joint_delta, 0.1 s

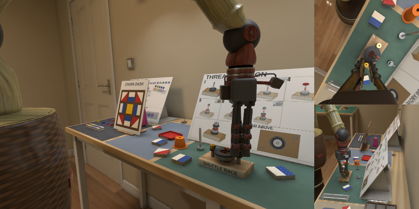R joints 15 30 30 82 0 38 -164, 623 -160 66, -1 0 -100, 52 85 -1, 14. Torso joints 248. Base. Camera 271 -515 251, 34 93 -13, 93 -35 -5

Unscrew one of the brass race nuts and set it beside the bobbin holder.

R501500500499502501593514 B500500500
